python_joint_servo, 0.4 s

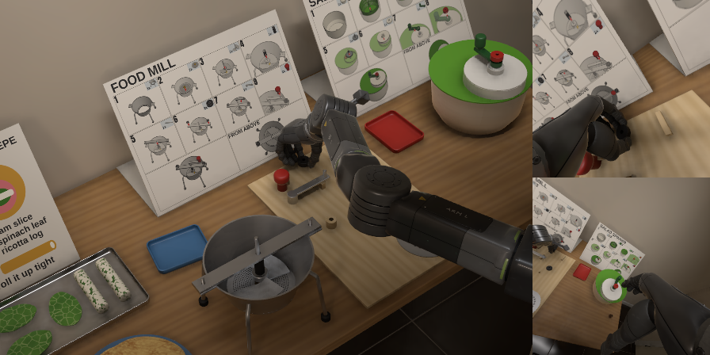R joints 138 13 -69 82 -91 111 -112, 436 -10 442, 0 0 -100, 100 0 0, 96, tips 15 -12 123, 21 106 124, 4 106 125, -13 107 122, -28 104 102. L joints 102 37 -108 55 75 -50 48, 721 360 26, 0 0 -100, -95 -32 0, 21, tips 15 -29 124, 21 -65 126, 4 -65 125, -13 -60 122, -28 -62 109. Torso joints 195. Base. Camera -566 945 1350, 67 -26 -70, -41 -91 -6
right.servo_j([2.403, 0.235, -1.212, 1.425, -1.585, 1.941, -1.948])
right.gripper.move(0.096)
right.move_thumb(0.015, -0.012, 0.123)
right.move_index(0.021, 0.106, 0.124)
right.move_middle(0.004, 0.106, 0.125)
right.move_ring(-0.013, 0.107, 0.122)
right.move_little(-0.028, 0.104, 0.102)
left.servo_j([1.779, 0.645, -1.886, 0.962, 1.302, -0.878, 0.832])
left.gripper.move(0.021)
left.move_thumb(0.015, -0.029, 0.124)
left.move_index(0.021, -0.065, 0.126)
left.move_middle(0.004, -0.065, 0.125)
left.move_ring(-0.013, -0.060, 0.122)
left.move_little(-0.028, -0.062, 0.109)
torso.move(0.195)
base.move(0.000, 0.000, 0.000)

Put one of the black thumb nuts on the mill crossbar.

left.servo_j([1.802, 0.651, -1.875, 0.971, 1.309, -0.906, 0.819])
left.gripper.move(0.006)
left.move_thumb(0.016, -0.038, 0.122)
left.move_index(0.021, -0.058, 0.124)
left.move_middle(0.004, -0.060, 0.124)
